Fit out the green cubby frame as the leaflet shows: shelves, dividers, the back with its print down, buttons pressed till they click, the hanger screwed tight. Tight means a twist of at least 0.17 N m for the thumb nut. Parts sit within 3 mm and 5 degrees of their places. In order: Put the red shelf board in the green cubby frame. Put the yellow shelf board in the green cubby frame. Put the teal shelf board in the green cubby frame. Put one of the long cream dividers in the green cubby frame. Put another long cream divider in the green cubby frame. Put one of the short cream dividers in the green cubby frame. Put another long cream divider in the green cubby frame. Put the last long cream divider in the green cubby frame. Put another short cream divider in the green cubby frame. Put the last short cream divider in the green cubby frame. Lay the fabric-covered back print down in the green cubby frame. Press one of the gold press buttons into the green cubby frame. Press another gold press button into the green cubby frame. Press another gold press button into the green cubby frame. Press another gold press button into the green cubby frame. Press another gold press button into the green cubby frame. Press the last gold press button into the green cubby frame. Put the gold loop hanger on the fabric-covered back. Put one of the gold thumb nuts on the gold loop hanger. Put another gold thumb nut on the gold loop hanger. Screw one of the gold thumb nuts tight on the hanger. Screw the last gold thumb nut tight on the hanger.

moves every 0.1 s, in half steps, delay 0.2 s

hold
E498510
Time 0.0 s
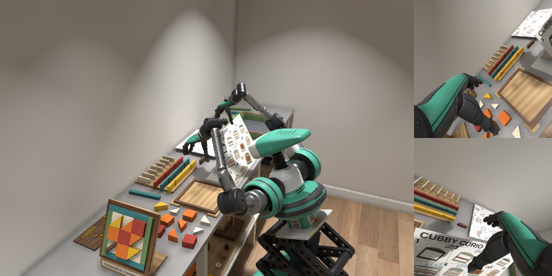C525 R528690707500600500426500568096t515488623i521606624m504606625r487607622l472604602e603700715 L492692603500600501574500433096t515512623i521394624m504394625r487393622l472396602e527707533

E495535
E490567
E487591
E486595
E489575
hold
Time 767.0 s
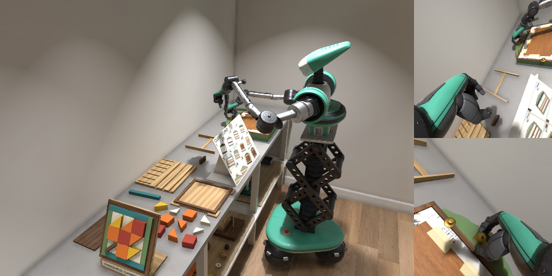C525 R551754870501600501400501509026t515526624i524567626m506567625r490541563l478540557e656705847 L528685743500600500551500414020t515478624i515429625m506457574r490459566l479461560e580674659

Rt500504500
Rt500499500i500499499m500499500
R503498501498508501500t500504499i500498499r500500499l500500499
R503500501500540500500t501509498i499496499m500498499r500500497l500500498
R503500501500574500500i499495499l501500497
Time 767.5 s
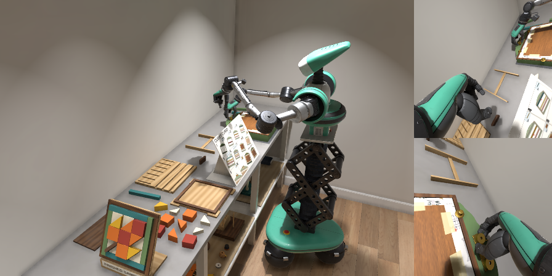C525 R550754870500600501404500474021t515528624i524564625m506564625r490540566l479539560e649700846 L527685743500600500551500414020t515478624i515429625m506457574r490459566l479461560e580674659

R502500499500594500500t501505499r500500497
R502500499500600500500t501506498r500500497l501501497
R500500500500606500500t502507498i499493498m500498499r500500497
R499500498500612500500t502508498r500500497l500500498
R499500498499618498500t502509498i499492498m500497499r500500497l500500498
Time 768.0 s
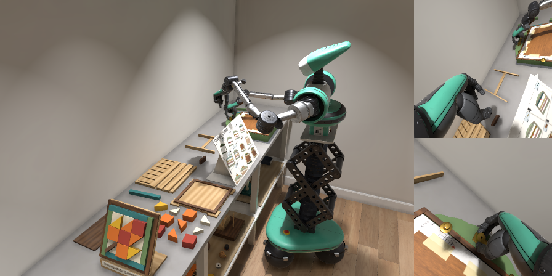C525 R551754870500600500409500541017t514531624i524564626m506563624r491540562l479539556e657706847 L528685743500600500551500414020t515478624i515429625m506457574r490459566l479461560e580674659

R500500500501620497500l500500498
R500498500501610497500t503510498m500498500r499501498l500501498
R500498500501588497500
R500498500501570497500
R498498501501562497500t504511497r500501499l500501499
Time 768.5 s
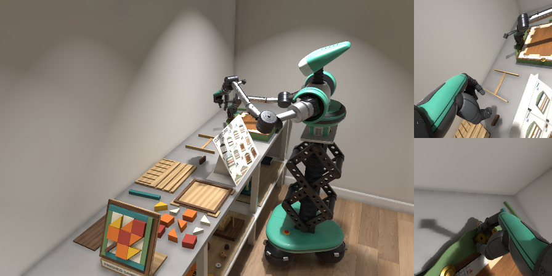C525 R551754869499600500482500598017t513530624i524562625m506561624r490540558l479540552e643706835 L527685743500600500551500414020t515478624i515429625m506457574r490459566l479461560e580674659

R500498500501552497500t503508498i499497499m500499500
R500498500500530500500t501502500i500499500m500500499r500499500l500499500
R500498500500506500500t501500500i500501500m500501500r500499501l500499501
R500500500499476498500t501499500i500502500m500502500
R502500499499456498500t501498500i500503500m500502500
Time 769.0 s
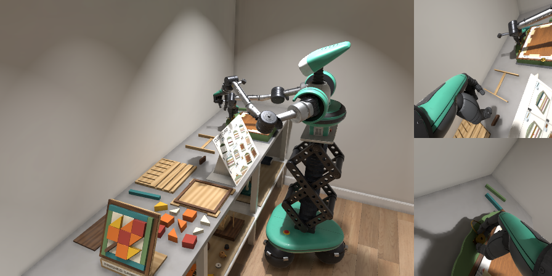C525 R551754869500600500523500597018t512528624i524562625m506561624r490540557l478540552e628693823 L527685743500600500551500414020t515478624i515429625m506457574r490459566l479461560e580674659

R504502498499446498500t501498500i500503500m500503500
R502502499500442500500t500498500i500503500e561544551
R502502499498422501500
R502502499498400501500i500502500r500500502l501500502
R503500501498384501500t501500500i500502500m500502501r500500504l500500503
